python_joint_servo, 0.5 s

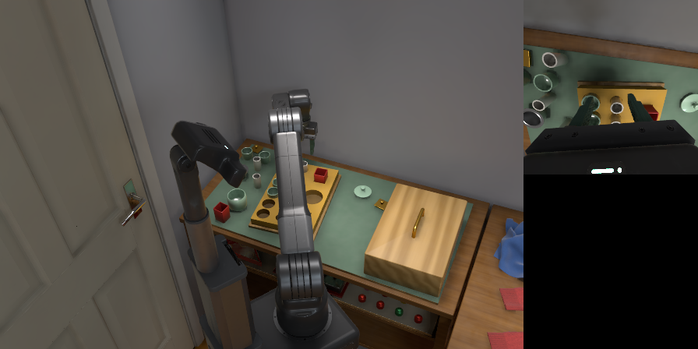R joints -63 69 36 0 74 18, 450 611 121, 0 0 -100, 71 -71 0, 61. Torso joints 493. Base. Camera -374 -778 1445, 31 68 -66, 87 -49 -9
arm.servo_j([-1.092, 1.212, 0.629, 0.001, 1.297, 0.309])
arm.gripper.move(0.061)
torso.move(0.493)
base.move(0.000, 0.000, 0.000)

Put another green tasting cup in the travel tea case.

arm.servo_j([-1.094, 1.215, 0.625, -0.001, 1.298, 0.311])
base.move(-0.026, 0.037, 0.000)
